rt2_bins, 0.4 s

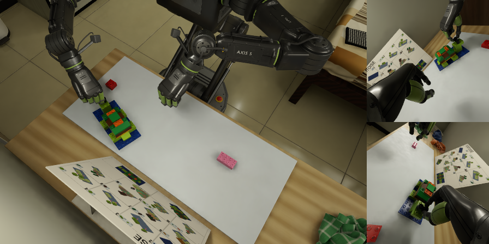R 568 -29 100, 1 0 -100, 29 96 1, 3, tips 15 34 124, 16 60 125, 7 45 63, -10 42 56, -22 42 51. L 453 203 169, 0 1 -100, -96 28 0, 5, tips 15 -32 125, 15 -61 126, 6 -44 74, -10 -40 66, -22 -39 59. Base. Camera 808 480 877, -39 -25 -89, -58 81 3

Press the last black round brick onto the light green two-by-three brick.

0 128 128 125 128 128 128 255 128 128 128 128 128 128 128 128 128 128 128 128 128 128 128 128 128 128 128 128 128 242 128 128 128 128 128 128 128 128 128 128 128 128 128 128 128 128 128 128
